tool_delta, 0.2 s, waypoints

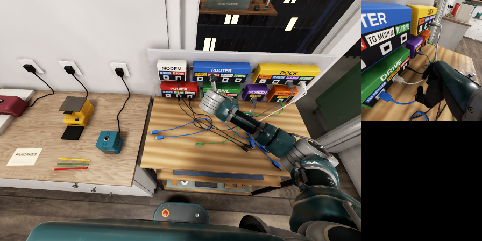R 210 572 440, -1 90 44, 100 -2 6, 10, tips 18 29 106, 18 65 107, 7 43 74, -10 40 66, -21 39 59. Base. Head 3 57. Camera 664, 0 84 54, 100 0 0

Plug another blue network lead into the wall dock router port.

R491503491509500483501t500500500i500500500m500500500r500500500l500500500 B500500500 E499500
